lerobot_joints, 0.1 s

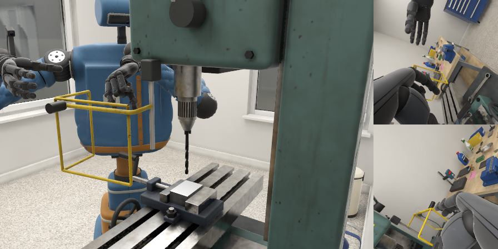R joints 48 53 -23 119 -120 47 -73, 564 -196 1272, 33 94 -12, 93 -34 -14, 96, tips 17 -13 122, 29 106 124, 6 107 125, -18 107 121. L joints 69 8 -56 125 18 -109 20, 470 -5 1173, 52 22 -82, -68 69 -25, 37, tips 17 -10 124, 27 -83 125, 6 -44 75, -13 -40 66. Torso joints 411. Camera 1379 -16 1356, -94 20 -26, 21 98 1
{"right_j1.pos": 48.2, "right_j2.pos": 52.6, "right_j3.pos": -23.3, "right_j4.pos": 118.7, "right_j5.pos": -120.2, "right_j6.pos": 47.4, "right_j7.pos": -73.0, "right_grip.pos": 100, "right_thumb_x.pos": 16.8, "right_thumb_y.pos": -12.7, "right_thumb_z.pos": 121.9, "right_index_x.pos": 29.1, "right_index_y.pos": 105.9, "right_index_z.pos": 123.5, "right_middle_x.pos": 5.6, "right_middle_y.pos": 107.0, "right_middle_z.pos": 124.6, "right_ring_x.pos": -18.0, "right_ring_y.pos": 106.8, "right_ring_z.pos": 121.1, "left_j1.pos": 68.7, "left_j2.pos": 8.0, "left_j3.pos": -55.8, "left_j4.pos": 124.5, "left_j5.pos": 18.4, "left_j6.pos": -108.9, "left_j7.pos": 20.2, "left_grip.pos": 39, "left_thumb_x.pos": 17.1, "left_thumb_y.pos": -9.7, "left_thumb_z.pos": 123.7, "left_index_x.pos": 26.8, "left_index_y.pos": -83.0, "left_index_z.pos": 125.2, "left_middle_x.pos": 5.6, "left_middle_y.pos": -43.6, "left_middle_z.pos": 75.0, "left_ring_x.pos": -13.1, "left_ring_y.pos": -40.2, "left_ring_z.pos": 66.3, "t1.pos": 411.3}

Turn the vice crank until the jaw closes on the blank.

{"right_j1.pos": 48.2, "right_j2.pos": 52.6, "right_j3.pos": -23.3, "right_j4.pos": 118.7, "right_j5.pos": -120.2, "right_j6.pos": 47.3, "right_j7.pos": -73.0, "right_grip.pos": 100, "right_thumb_x.pos": 16.8, "right_thumb_y.pos": -12.7, "right_thumb_z.pos": 121.9, "right_index_x.pos": 29.1, "right_index_y.pos": 105.9, "right_index_z.pos": 123.5, "right_middle_x.pos": 5.6, "right_middle_y.pos": 107.0, "right_middle_z.pos": 124.6, "right_ring_x.pos": -18.0, "right_ring_y.pos": 106.8, "right_ring_z.pos": 121.1, "left_j1.pos": 71.7, "left_j2.pos": 8.7, "left_j3.pos": -56.0, "left_j4.pos": 124.9, "left_j5.pos": 22.0, "left_j6.pos": -110.1, "left_j7.pos": 22.0, "left_grip.pos": 39, "left_thumb_x.pos": 17.0, "left_thumb_y.pos": -9.7, "left_thumb_z.pos": 123.9, "left_index_x.pos": 26.7, "left_index_y.pos": -83.6, "left_index_z.pos": 124.4, "left_middle_x.pos": 5.6, "left_middle_y.pos": -43.3, "left_middle_z.pos": 75.0, "left_ring_x.pos": -13.2, "left_ring_y.pos": -40.2, "left_ring_z.pos": 66.4, "t1.pos": 411.8}
